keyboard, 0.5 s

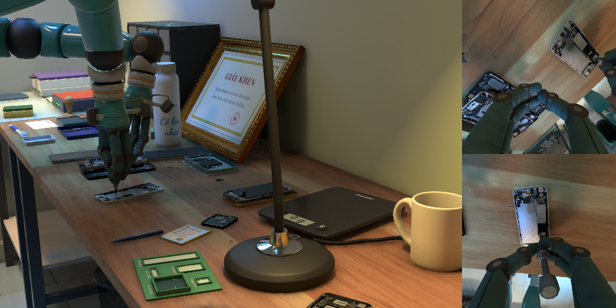R -235 336 1197, 0 100 0, 59 0 -80, 3, tips 0 -9 145, 12 9 146, -12 13 145. L -232 335 1341, -20 95 -23, -33 -29 -90, 0, tips 0 6 145, 12 -4 146, -12 -3 146. Base. Camera 391, -1 25 97, 100 2 0

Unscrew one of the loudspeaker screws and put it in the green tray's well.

R> r5 x3 index 0 -1 0
